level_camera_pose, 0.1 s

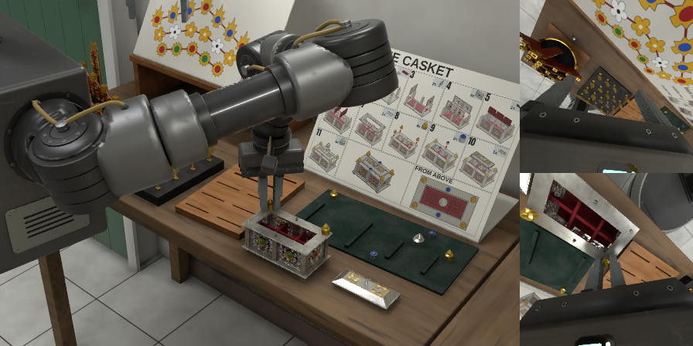R 23 714 1057, 0 100 0, -98 0 -18, 13. L -221 501 1483, 0 100 0, 98 0 -20, 110. Base. Camera 788, 0 52 85, 100 -1 0
R506679514500600500402500482013 L445625621500600500598500480110 B500500500

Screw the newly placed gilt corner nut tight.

R506679514500600500406500533000
